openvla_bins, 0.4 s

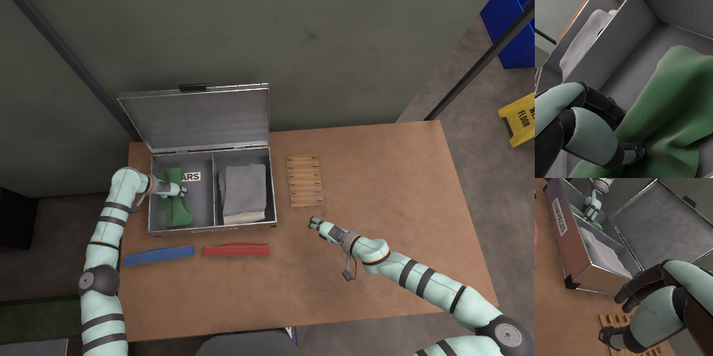R 150 160 932, -26 12 96, -71 -69 -11, 28, tips 13 19 104, 18 60 105, 3 59 105. L -313 64 1063, -1 31 95, -99 11 -5, 16, tips 14 -25 105, 17 -54 106, 3 -54 106. Base. Camera 1891, 0 -35 -94

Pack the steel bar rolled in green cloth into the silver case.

128 128 128 128 128 128 89 128 128 128 128 128 128 128 128 128 128 128 129 128 128 128 42 127 142 131 128 117 130 128 119 130 128 128 128
